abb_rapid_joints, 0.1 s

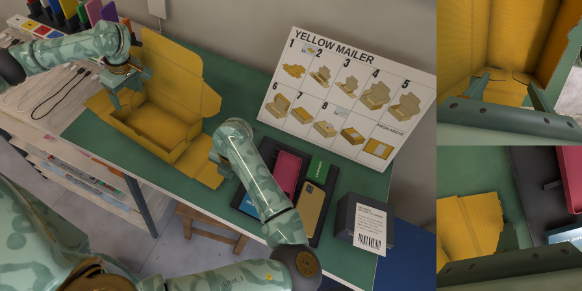R joints 87 48 -78 106 109 -110 93, 531 -234 17, 10 -3 -99, -1 -100 3, 0. L joints 87 28 -64 93 127 -139 18, 557 144 82, 1 1 -100, -100 6 -1, 81. Torso joints 205. Base. Camera 171 -353 747, 49 23 -84, 52 -85 7
T_ROB_R: MoveAbsJ [87.1,47.8,-78.2,106.4,108.6,-110.2,93.1], vmax, fine, tool0;
T_ROB_R: g_MoveTo 0.0;
T_ROB_L: MoveAbsJ [86.9,27.8,-63.6,92.6,126.9,-138.9,17.9], vmax, fine, tool0;
T_ROB_L: g_MoveTo 81.0;
Set_torso [205.4];
Set_base [0.0,0.0,0.0];

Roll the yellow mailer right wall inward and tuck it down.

T_ROB_R: MoveAbsJ [86.0,50.4,-76.9,115.2,98.7,-106.7,97.3], vmax, fine, tool0;
T_ROB_L: MoveAbsJ [84.8,27.8,-62.9,92.7,124.8,-138.2,16.8], vmax, fine, tool0;
T_ROB_L: g_MoveTo 82.0;
Set_base [0.1,0.1,0.0];
